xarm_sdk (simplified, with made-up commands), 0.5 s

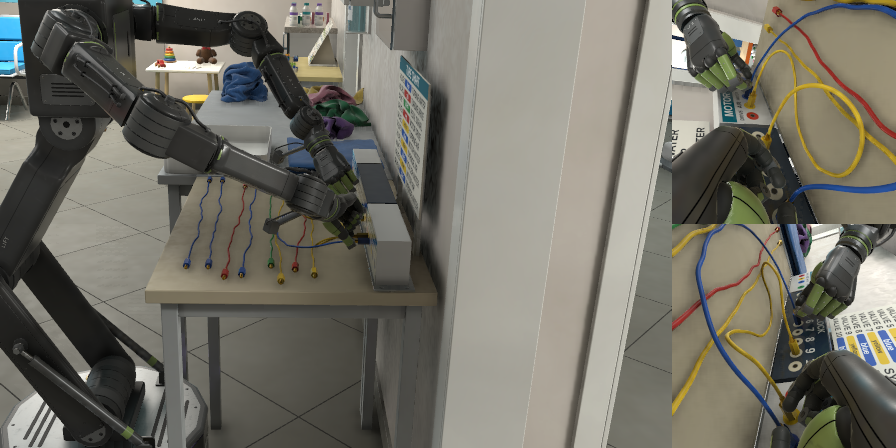R 604 -242 40, 60 16 -79, 1 98 21, 6, tips 18 32 106, 18 62 108, 6 44 73, -10 40 66, -22 39 60. L 606 -21 44, 58 0 -81, 2 100 1, 6, tips 17 -32 107, 18 -62 108, 7 -44 74, -10 -40 66, -22 -39 59. Base. Camera 469 -1667 597, 6 94 -34, 100 -5 3
right.set_servo_cartesian([603.6, -242.2, 39.9, 165.3, 35.6, 170.7])
right.set_gripper_position(54)
right.move_thumb(17.8, 31.8, 106.1)
right.move_index(17.9, 62.2, 108.1)
right.move_middle(6.1, 43.5, 73.4)
right.move_ring(-10.1, 40.1, 65.7)
right.move_little(-21.6, 38.6, 59.8)
left.set_servo_cartesian([605.6, -20.6, 43.5, 179.6, 35.6, 178.9])
left.set_gripper_position(50)
left.move_thumb(17.3, -32.1, 106.5)
left.move_index(18.0, -61.9, 107.7)
left.move_middle(6.5, -43.5, 74.4)
left.move_ring(-10.1, -39.7, 66.2)
left.move_little(-21.6, -39.1, 59.3)
base.move(0.0, 0.0, 0.0)

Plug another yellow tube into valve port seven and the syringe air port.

right.set_servo_cartesian([588.9, -250.1, 62.6, 167.5, 34.6, 159.7])
right.set_gripper_position(53)
right.move_thumb(17.9, 31.6, 106.2)
right.move_index(17.8, 61.7, 108.2)
right.move_middle(6.0, 43.7, 73.8)
right.move_ring(-10.1, 40.1, 65.8)
right.move_little(-21.4, 38.6, 59.9)
left.set_servo_cartesian([580.3, 17.0, 70.4, 180.4, 35.2, 195.3])
left.set_gripper_position(52)
left.move_thumb(17.3, -32.2, 106.5)
left.move_index(18.0, -61.5, 107.7)
left.move_middle(6.5, -43.6, 74.6)
left.move_ring(-10.2, -39.8, 66.4)
left.move_little(-21.4, -39.1, 59.3)
base.move(0.0, 0.1, 0.0)
